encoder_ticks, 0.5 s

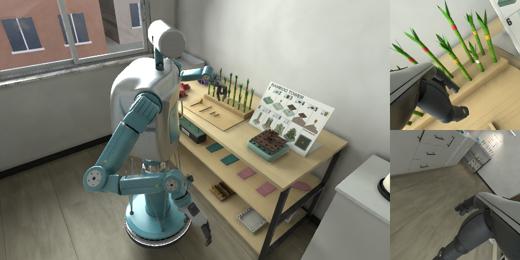R joints -30 41 35 129 29 -74 41, 324 -502 58, -1 -1 -100, 82 -58 0, 96, tips 15 -12 123, 21 106 124, 4 106 125. L joints -25 51 33 134 33 -84 66, 361 474 115, 12 -11 -99, -67 -75 0, 20, tips 15 -22 124, 15 -72 125, 6 -43 74. Torso joints 295. Base. Camera 372 -1024 879, -10 81 -57, 99 14 2
1703,2519,2450,3516,2380,1205,2510,96,15,-12,123,21,106,124,4,106,125,1768,2632,2429,3572,2421,1088,2799,20,15,-22,124,15,-72,125,6,-43,74,295,0,0,2048

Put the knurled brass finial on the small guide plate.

1703,2520,2449,3516,2379,1204,2511,96,15,-12,123,21,106,124,4,106,125,1572,2483,2682,3546,2489,1171,2560,20,15,-22,124,15,-71,125,6,-44,73,295,0,0,2048
